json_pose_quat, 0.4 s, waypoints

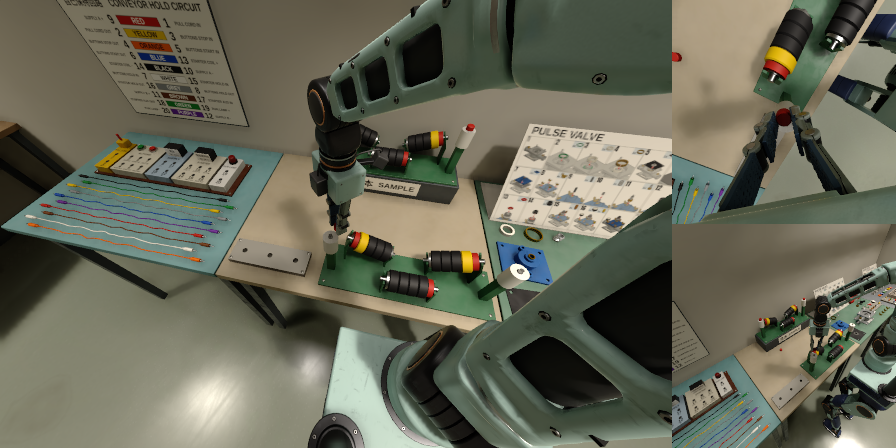R 309 215 224, 0 -1 -100, -74 -67 0, 20. Base. Camera -8 150 657, 58 13 -80, 21 -98 0
{"arm": {"position": [0.309, 0.215, 0.224], "rotation": [0.003, 0.915, -0.404, 0.002], "gripper": 0.020}, "base": [0.000, 0.000, 0.000]}

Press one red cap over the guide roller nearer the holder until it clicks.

{"arm": {"position": [0.297, 0.231, 0.211], "gripper": 0.000}}
